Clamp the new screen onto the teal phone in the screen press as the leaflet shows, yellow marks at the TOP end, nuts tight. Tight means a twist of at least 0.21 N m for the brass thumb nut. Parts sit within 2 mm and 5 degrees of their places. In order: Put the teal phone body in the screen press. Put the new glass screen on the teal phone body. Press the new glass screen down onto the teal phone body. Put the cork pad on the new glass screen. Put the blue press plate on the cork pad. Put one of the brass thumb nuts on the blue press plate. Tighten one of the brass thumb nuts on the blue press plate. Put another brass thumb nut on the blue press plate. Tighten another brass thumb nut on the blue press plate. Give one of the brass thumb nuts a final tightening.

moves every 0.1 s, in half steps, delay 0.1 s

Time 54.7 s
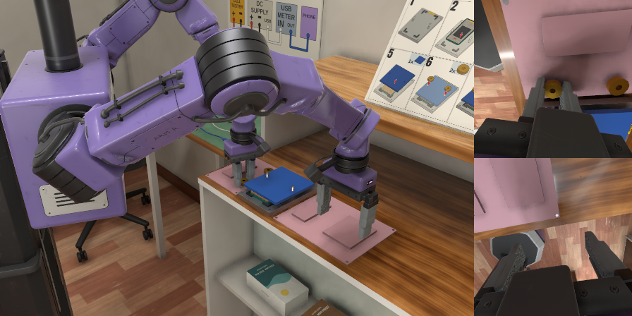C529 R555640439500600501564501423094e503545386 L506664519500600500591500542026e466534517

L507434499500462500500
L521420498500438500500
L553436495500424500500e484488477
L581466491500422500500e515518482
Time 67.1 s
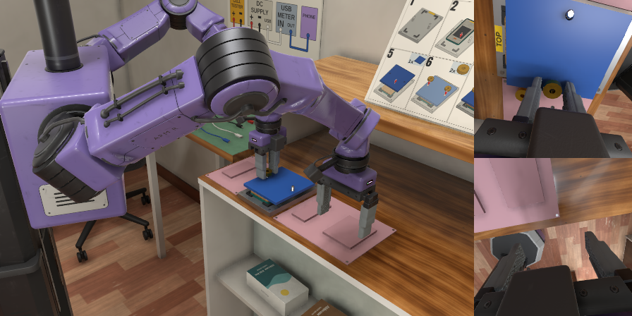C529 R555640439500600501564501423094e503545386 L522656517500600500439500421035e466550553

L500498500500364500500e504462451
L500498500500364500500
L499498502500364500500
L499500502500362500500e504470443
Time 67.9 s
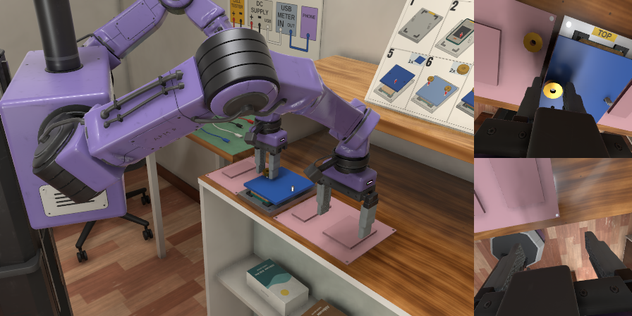C529 R555640439500600501564501423094e503545386 L522656517500600500583500444035e467539534

L500500500498612499500
L499502502498634499500
L500502500500638500500
L500502500500638500500e494536563
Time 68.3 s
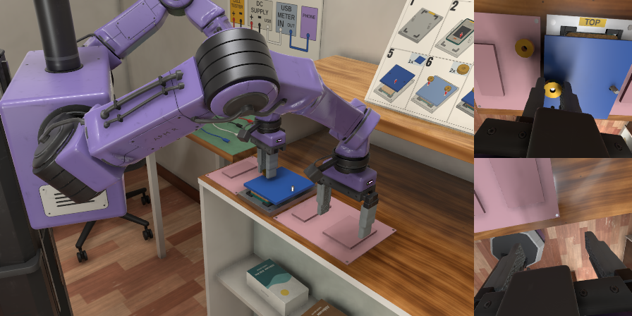C529 R555640439500600501564501423094e503545386 L522655517500600500526500403026e467543544

L500502500500638500500
L500502500500638500500
L500502500500638500500e494544552
L500502500500638500500
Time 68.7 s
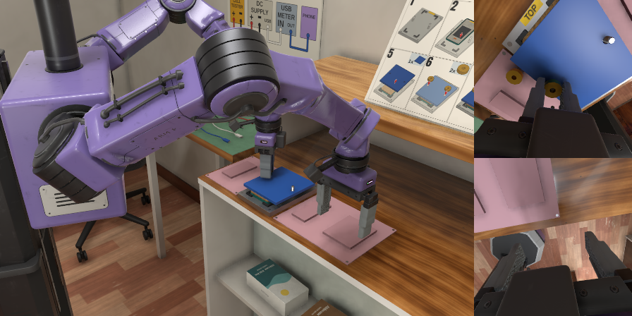C529 R555640439500600501564501423094e503545386 L522656518500600500454500411026e466550554

L500502500500636500500
L500502500500636500500e493544539
L500502500500636500500
L498502499500638500500
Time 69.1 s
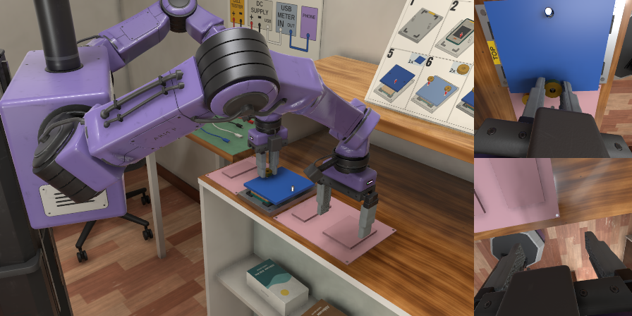C529 R555640439500600501564501423094e503545386 L522656518500600500401500484026e465557561

L498502499499638502500e493544530
L498502499499638502500
L498502499499636502500
L498502499500636500500e495540520
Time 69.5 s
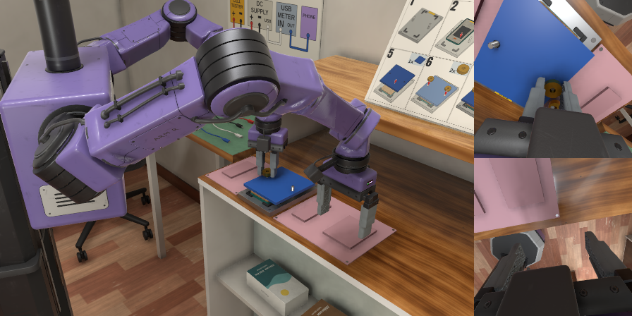C529 R555640439500600501564501423094e503545386 L522656518500600500423500563026e464564565

L498502499500636500500
L498502499500638500500
L498502499500638500500e496536514
L498502499500638500500
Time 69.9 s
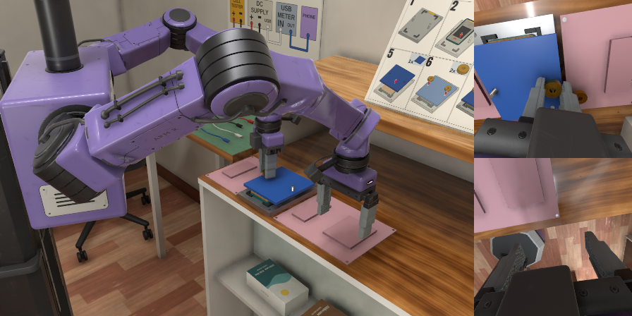C529 R555640439500600501564501423094e503545386 L522656518500600500484500599026e463570568

L498502499500636500500e494536513
L497502501500630500500
L497502501500590500500
L497502501500546500500
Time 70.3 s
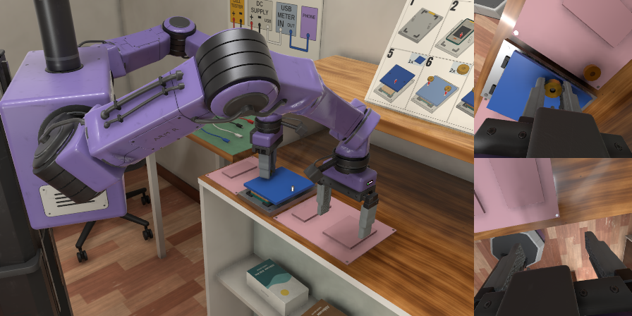C529 R555640439500600501564501423094e503545386 L522656517500600500561500579026e462575570

L497502501500514500500
hold
hold
L497502501500452500510e501492498
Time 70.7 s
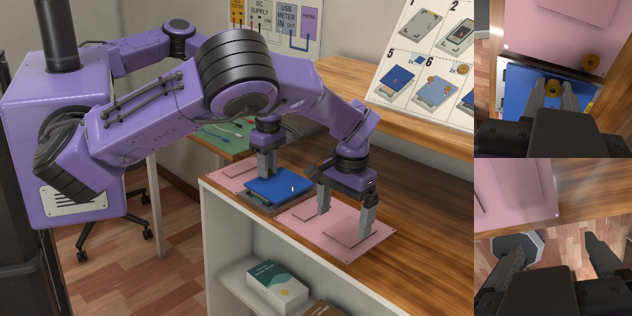C529 R555640439500600501564501423094e503545386 L522656517500600500570500571026e462575570

L497502501500406500509
L500500500500372500500e508472488
L500500500500364500500
L501498498500362500500e506470487
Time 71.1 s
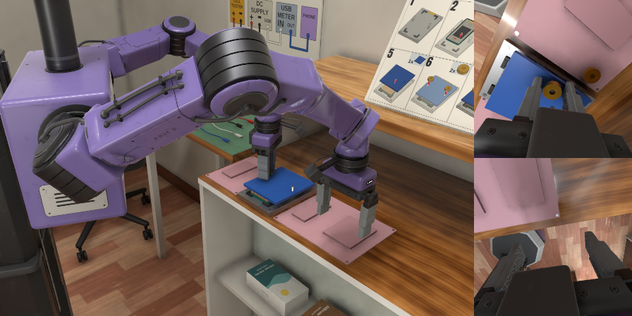C529 R555640439500600501564501423094e503545386 L522656518500600500513500599035e462571569

L500498500500362500500
L500498500500364500500e507472485
L500500500500364500500
L500500500500364500500
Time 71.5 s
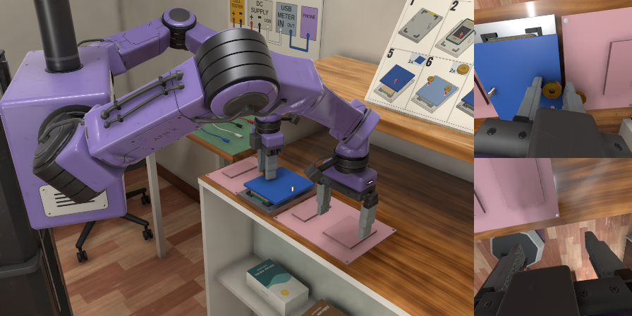C529 R555640439500600501564501423094e503545386 L522656518500600500443500582035e463566566

L500500500500362500500e505464480
L500500500499362502500
L498500499499364502500
L500498500500364500500e507462470
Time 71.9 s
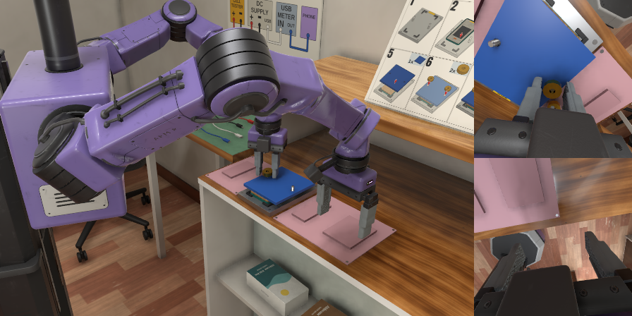C529 R555640439500600501564501423094e503545386 L522656517500600500400500502035e464559562

L500498500500364500500
L500500500500362500500
L500500500500364500500e507460461
L500498500500364500500
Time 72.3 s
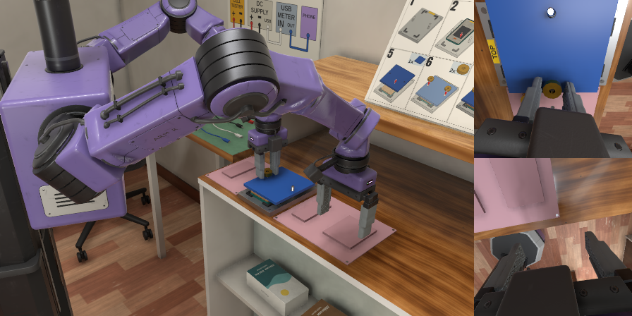C529 R555640439500600501564501423094e503545386 L522656517500600500431500427035e465552556

L500498500500364500500
L500500500500362500500e507464450
L500500500500364500500
L500500500500364500500
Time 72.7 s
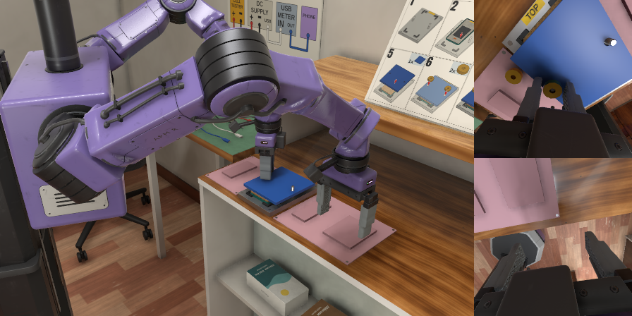C529 R555640439500600501564501423094e503545386 L522656517500600500498500400035e467545547

L500498500500364500500
L500498500500364500500e504472443
L500498500500378500500
L500500500500456500500
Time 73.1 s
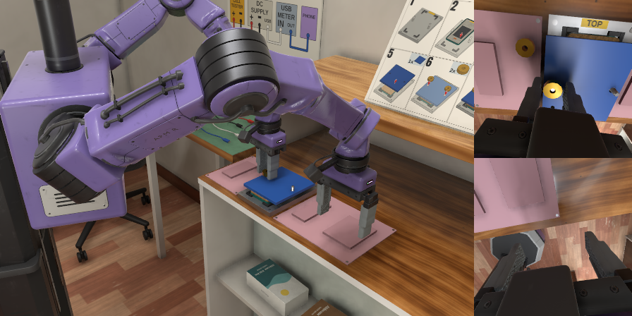C529 R555640439500600501564501423094e503545386 L522656517500600500572500431035e467540537

L499500502500544500465
L500500500498610499500e495522555
L499500502498634499500
L500500500500638500500
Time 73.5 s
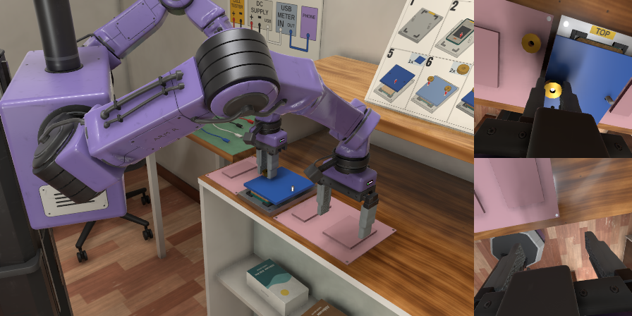C529 R555640439500600501564501423094e503545386 L522656517500600500545500411025e467542542

L500500500500638500500e494538563
L500500500500636500500
L500500500499636502500
L500500500499636502500e495544550
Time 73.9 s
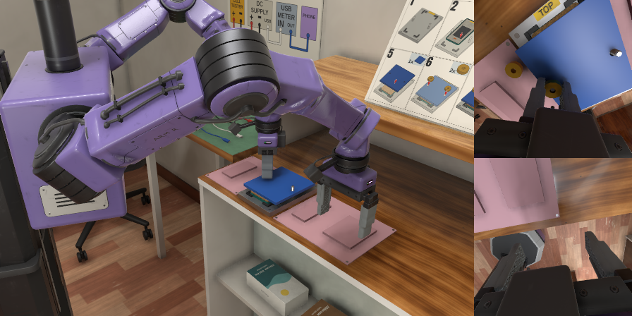C529 R555640439500600501564501423094e503545386 L522656518500600500463500407025e466549552

L500500500499636502500
L500500500499636502500
L500500500497636501500e493544539
L500500500499636502500
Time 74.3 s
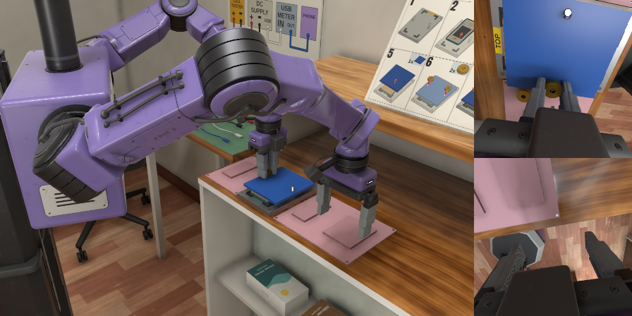C529 R555640439500600501564501423094e503545386 L522656518500600500406500465025e465556559

L498500499499638502500e491544533
L498500499500638500500
L498500499500638500500
L498500499499636502500e495540522
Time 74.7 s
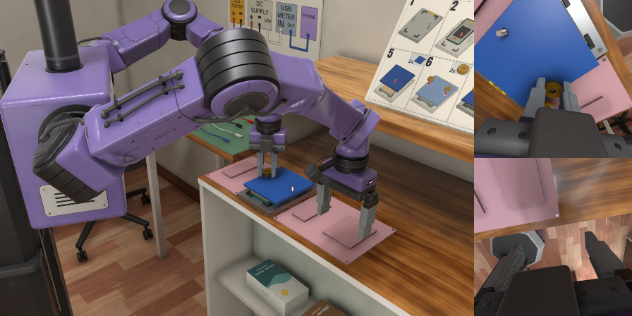C529 R555640439500600501564501423094e503545386 L522656518500600500411500546025e464563565

L498500499499636502500
L498502499500636500500
L498502499500636500500e495536515
L498502499500636500500
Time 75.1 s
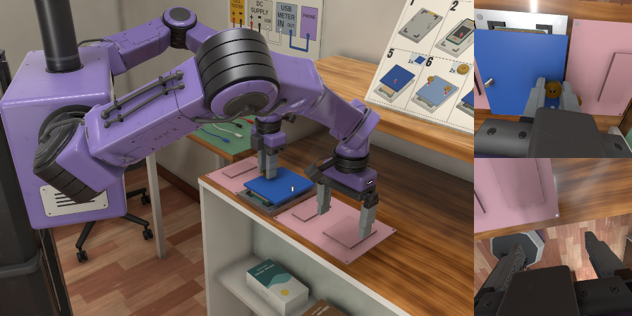C529 R555640439500600501564501423094e503545386 L522656518500600500474500597025e463569568

L498502499500638500500
L498502499500638500500e495534511
L497502501500630500500
L497502501500590500500
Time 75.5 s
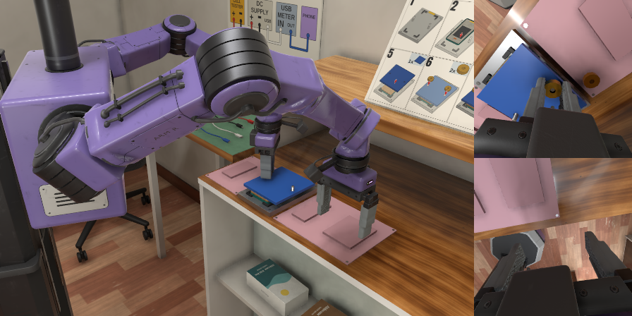C529 R555640439500600501564501423094e503545386 L522656517500600500554500584025e462575570

L497500501500546500500
hold
hold
hold
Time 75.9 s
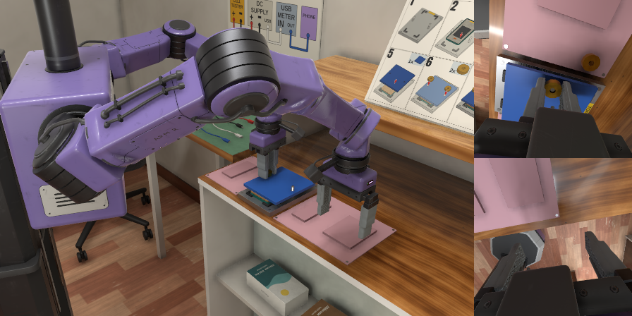C529 R555640439500600501564501423094e503545386 L522656517500600500570500572025e462576570

L497500501500500500515
hold
hold
L500500500
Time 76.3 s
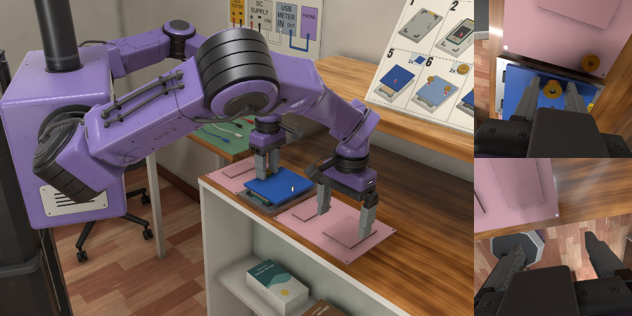C529 R555640439500600501564501423094e503545386 L522656518500600500570500571040e461576570

L501500498500496500500
L501496498500478500500
L500490500500456500500e501492498
L500482500500426500500
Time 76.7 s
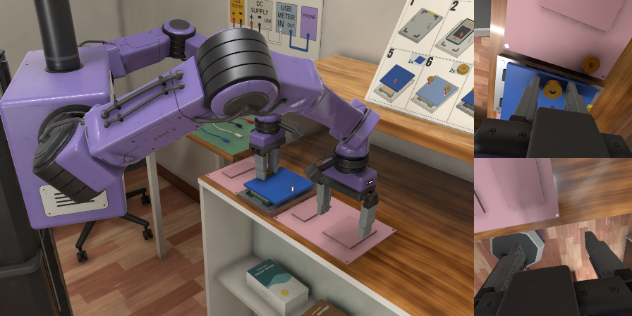C529 R555640439500600501564501423094e503545386 L522656518500600500561500579040e462575570

L499478502500404500500
L500478504500388500500
L501482512500382500500e498466495
L503488519500380500500e495472498
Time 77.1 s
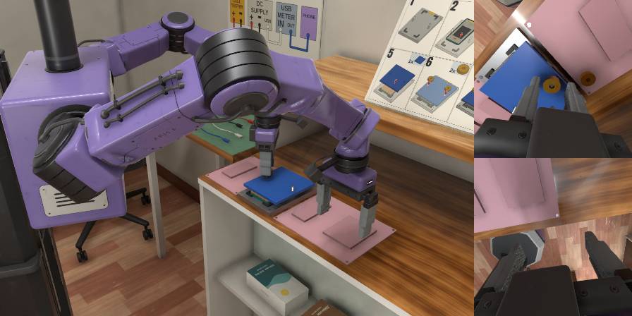C529 R555640439500600501564501423094e503545386 L522652518500600500503500600040e461569569

L503494528500380500500e494476499
L504498530500380500500e491474500
L503498532500380500500e492472499
L503500532500380500500e496472494
